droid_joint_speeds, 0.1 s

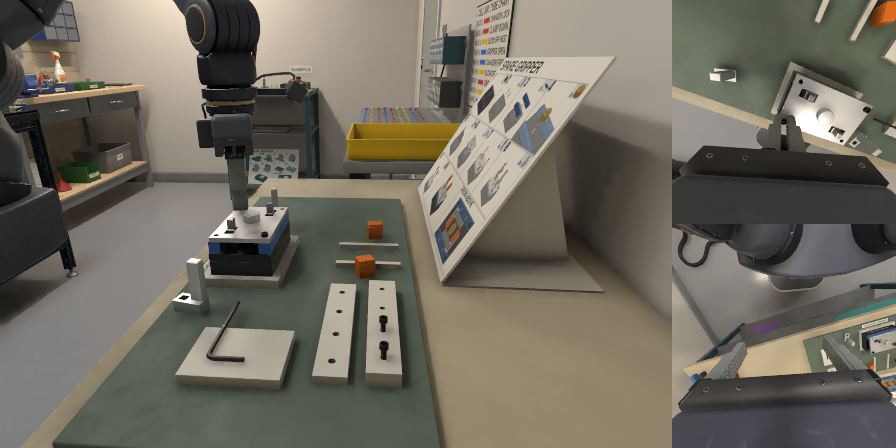R joints -48 -4 -9 113 -16 84 43, 274 -121 320, 0 0 -100, 0 100 0, 110. L joints 41 26 33 117 -49 48 -125, 384 300 83, 0 0 -100, 50 -87 0, 7. Torso joints 535. Base. Camera 693 -208 266, -29 89 -36, 95 31 -1

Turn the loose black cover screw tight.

[0.00, 0.00, 0.00, 0.00, 0.00, 0.00, 0.00, 0.00, 0.00, 0.00, 0.00, 0.00, 0.00, 0.00, 0.00, 0.80, 0.000, 0.000, 0.000, 0.00]
